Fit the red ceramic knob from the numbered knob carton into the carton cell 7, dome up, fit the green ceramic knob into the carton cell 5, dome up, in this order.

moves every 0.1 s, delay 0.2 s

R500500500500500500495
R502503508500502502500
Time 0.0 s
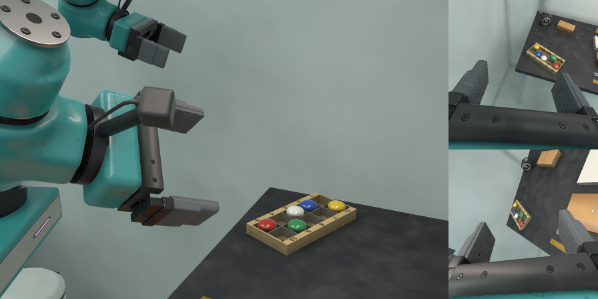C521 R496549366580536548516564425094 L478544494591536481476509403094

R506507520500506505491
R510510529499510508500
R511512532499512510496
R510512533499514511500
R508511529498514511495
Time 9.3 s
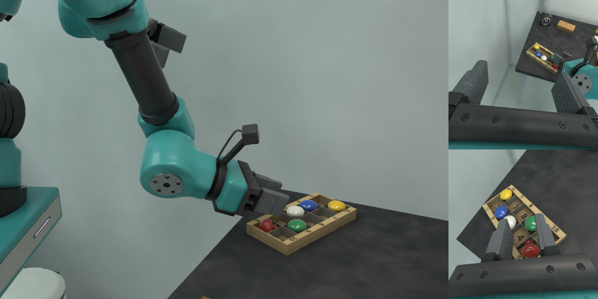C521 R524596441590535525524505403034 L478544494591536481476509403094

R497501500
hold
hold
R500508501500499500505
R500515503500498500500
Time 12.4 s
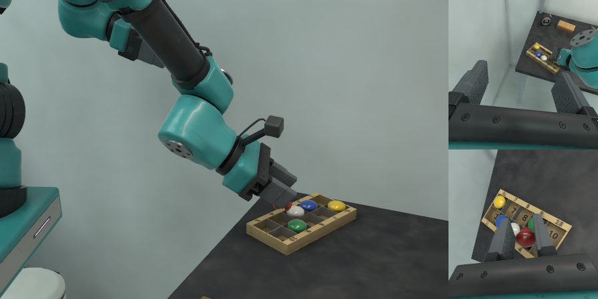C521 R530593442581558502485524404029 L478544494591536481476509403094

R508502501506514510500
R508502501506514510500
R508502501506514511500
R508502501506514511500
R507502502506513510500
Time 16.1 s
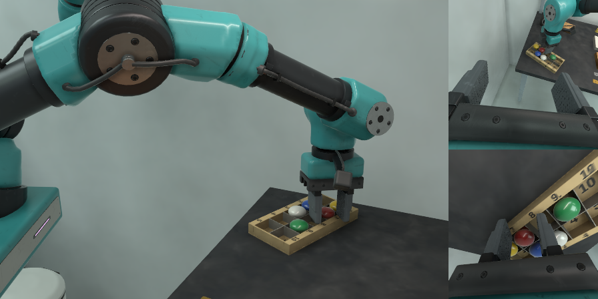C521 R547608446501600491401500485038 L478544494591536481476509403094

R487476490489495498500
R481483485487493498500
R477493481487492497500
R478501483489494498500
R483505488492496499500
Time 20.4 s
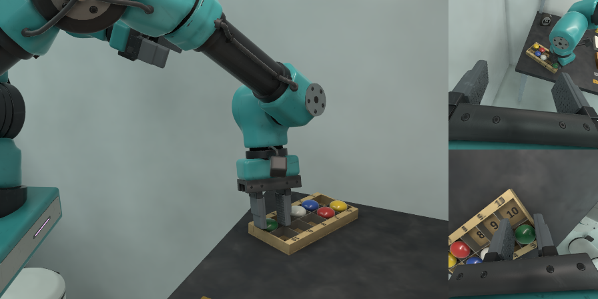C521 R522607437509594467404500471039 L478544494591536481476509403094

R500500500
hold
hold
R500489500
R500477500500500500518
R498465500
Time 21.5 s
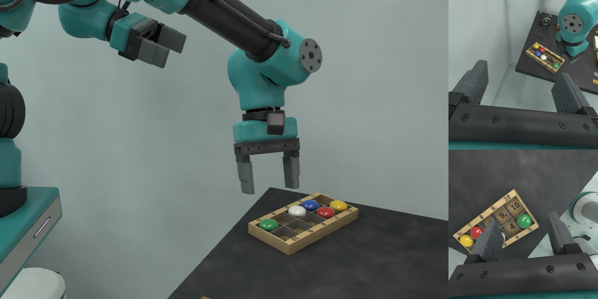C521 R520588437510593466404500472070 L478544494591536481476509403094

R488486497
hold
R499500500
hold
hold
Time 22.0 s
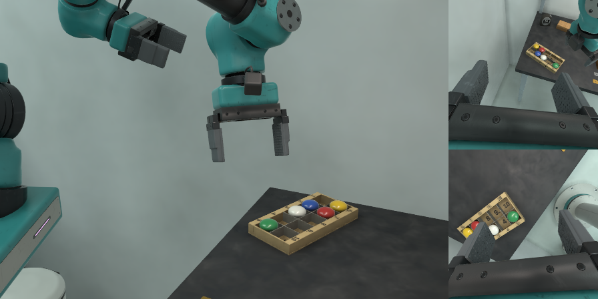C521 R513575435511593464404500472094 L478544494591536481476509403094

hold
hold
hold
hold
hold
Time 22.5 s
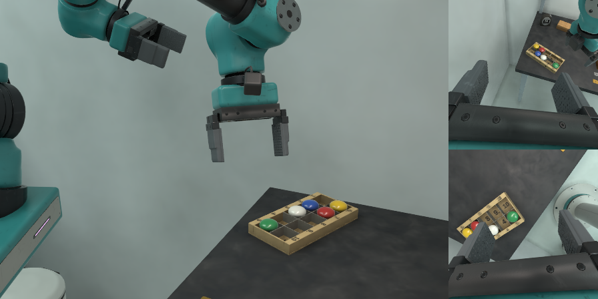C521 R512575435510593464404500472094 L478544494591536481476509403094

hold
hold
hold
hold
hold
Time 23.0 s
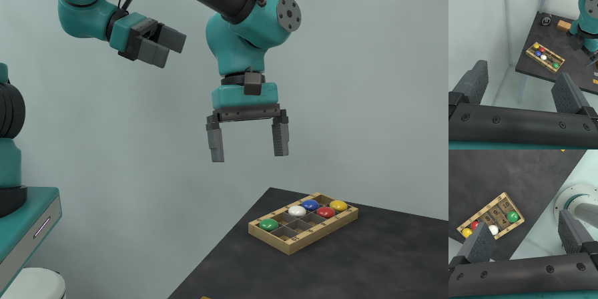C521 R512575435510593464404500472094 L478544494591536481476509403094

done
